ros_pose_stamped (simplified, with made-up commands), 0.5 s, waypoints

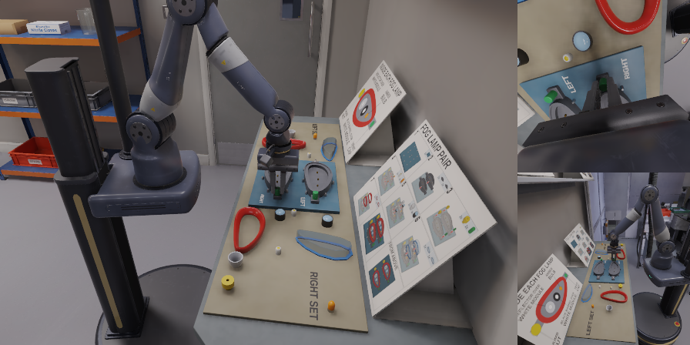R 417 -115 55, 0 0 -100, -98 20 0, 14. Base. Camera 307 -953 625, 6 85 -52, 100 -7 -1
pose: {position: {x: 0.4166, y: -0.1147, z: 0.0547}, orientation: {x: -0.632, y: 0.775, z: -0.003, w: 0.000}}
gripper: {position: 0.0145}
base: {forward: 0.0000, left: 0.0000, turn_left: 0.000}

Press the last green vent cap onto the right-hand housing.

pose: {position: {x: 0.4160, y: -0.1146, z: 0.0509}, orientation: {x: -0.632, y: 0.775, z: -0.001, w: 0.002}}
gripper: {position: 0.0245}
base: {forward: 0.0000, left: -0.0003, turn_left: 0.000}
